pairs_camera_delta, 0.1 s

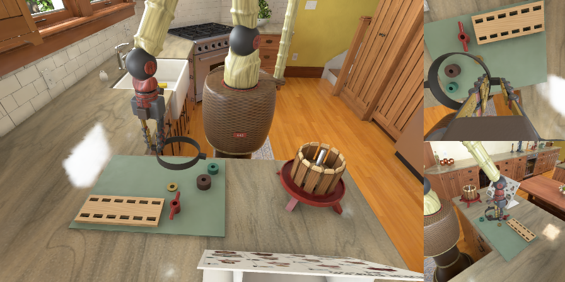R -201 9 756, -3 79 61, -98 -15 15, 29. Base. Camera 653, 1 -79 -62

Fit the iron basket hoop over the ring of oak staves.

position x=+67 y=-7 z=-16 rotation rx=-0.1 ry=-0.1 rz=-2.3 grip=-28 | base forward=+0 left=+0 turn_left=+0.0
